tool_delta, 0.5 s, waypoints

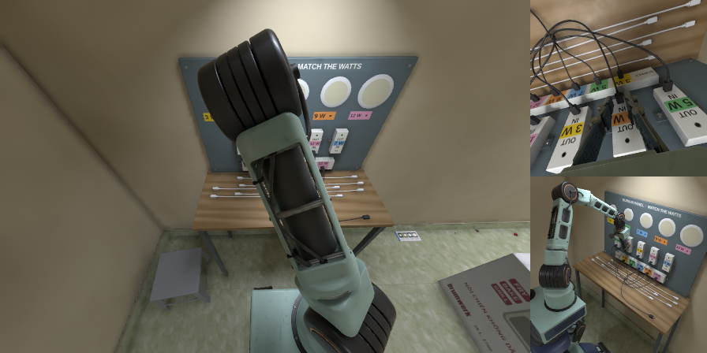R 7 491 627, -1 93 37, -100 -1 -2, 26. Base. Camera 684, 0 72 69, 100 0 0

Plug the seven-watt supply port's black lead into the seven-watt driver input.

R534438455510498522500 B500500500
